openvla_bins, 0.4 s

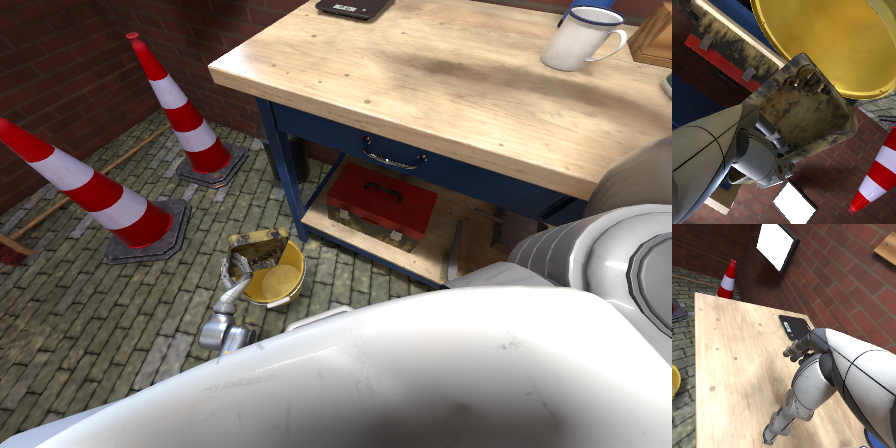R 141 -345 264, 0 51 86, -31 -82 48, 104, tips 9 -10 133, 25 112 135, 7 113 135, -11 113 131. L -354 115 751, -49 -83 25, -82 35 -46, 0, tips 16 -37 134, 24 -51 133, 7 -53 135, -11 -56 131. Camera 1139, 0 -51 -86

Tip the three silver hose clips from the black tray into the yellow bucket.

128 128 128 128 128 128 255 128 128 128 128 128 128 128 128 128 128 128 128 135 147 123 183 107 141 0 129 127 127 128 128 128 128 128 128 129 127 128
